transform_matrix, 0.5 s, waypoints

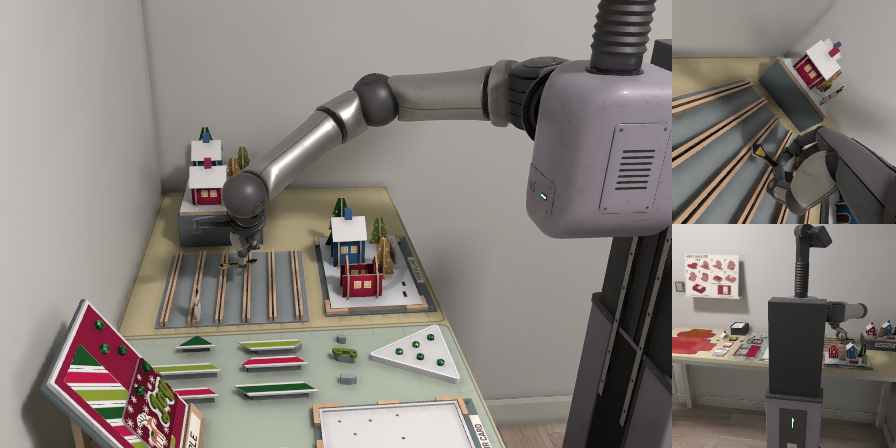R 542 -261 35, 0 -1 -100, -1 -100 1, 0, tips 15 30 90, 17 44 92, 6 37 54, -8 36 48. Base. Camera 488 796 614, -10 -90 -43, -99 10 1
matrix: 1.000 -0.008 0.002 0.542 -0.008 -1.000 -0.006 -0.261 0.002 0.006 -1.000 0.035; gripper: 0.000; thumb: 0.015 0.030 0.090; index: 0.017 0.044 0.092; middle: 0.006 0.037 0.054; ring: -0.008 0.036 0.048
base: 0.000 0.000 0.000

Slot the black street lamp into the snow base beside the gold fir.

matrix: 0.988 0.154 0.005 0.525 0.154 -0.988 -0.009 -0.272 0.004 0.009 -1.000 0.046; thumb: 0.016 0.035 0.088; index: 0.017 0.041 0.090
